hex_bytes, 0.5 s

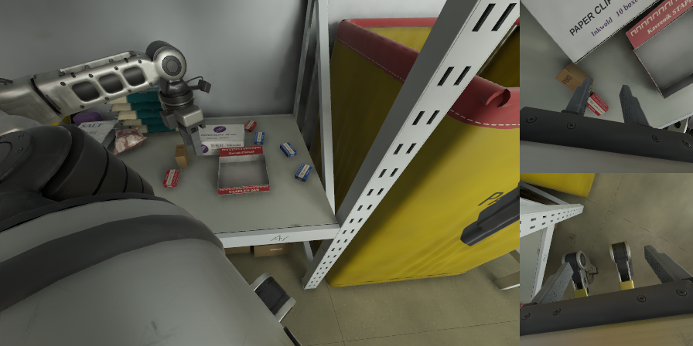R 271 193 55, 0 100 0, 69 0 -73, 110. L -183 329 424, 0 100 1, 70 0 -71, 43. Base. Head 47 46. Camera 921, 0 72 70, 100 0 0

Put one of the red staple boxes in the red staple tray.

8008008008008008000006487D18467F67F936C9AC800800800800800
